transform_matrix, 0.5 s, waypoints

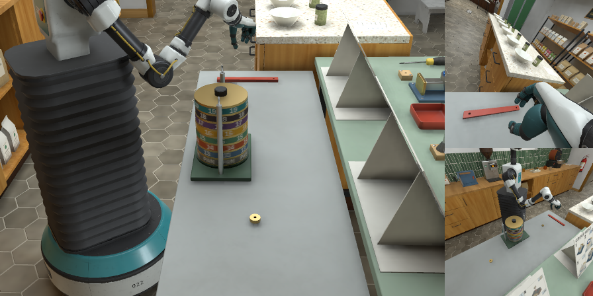R 557 -173 193, 11 16 -98, 93 33 15, 38, tips 15 20 124, 23 73 125, 6 74 126, -10 40 66, -21 39 59. Base. Camera -425 -1685 878, 43 73 -54, 85 -52 -2
matrix: -0.347 0.932 0.106 0.557 0.931 0.328 0.161 -0.173 0.115 0.155 -0.981 0.193; gripper: 0.038; thumb: 0.015 0.020 0.124; index: 0.023 0.073 0.125; middle: 0.006 0.074 0.126; ring: -0.010 0.040 0.066; little: -0.021 0.039 0.059
base: 0.000 0.000 0.000

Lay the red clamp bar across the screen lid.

matrix: -0.813 0.582 0.002 0.622 0.582 0.813 0.007 -0.125 0.002 0.007 -1.000 0.074; gripper: 0.039; little: -0.021 0.040 0.059
